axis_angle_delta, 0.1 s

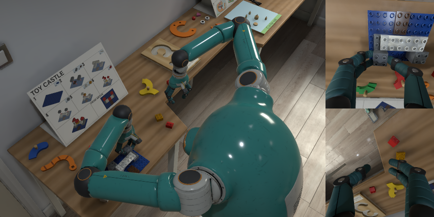R 366 -251 131, -1 1 -100, 61 79 0, 41, tips 0 -30 145, 12 28 147, -12 28 147. L 442 56 52, 0 1 -100, 13 99 1, 26, tips 0 23 145, 12 -20 147, -12 -20 147. Base. Camera -56 599 1195, 32 -55 -77, -86 -52 1

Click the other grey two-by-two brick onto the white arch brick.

right position: 0.0 0.0 0.0; thumb: 0.0 -0.1 0.0; index: 0.0 0.0 0.0; middle: 0.0 0.0 0.0
left position: -0.2 0.0 -0.5; rotation: -0.63 -0.31 0.71 0.7; gripper: 1.1; thumb: 0.0 -2.3 -0.9; index: 0.0 1.8 -0.7; middle: 0.0 1.8 -0.7
base: 0.0 0.0 0.0
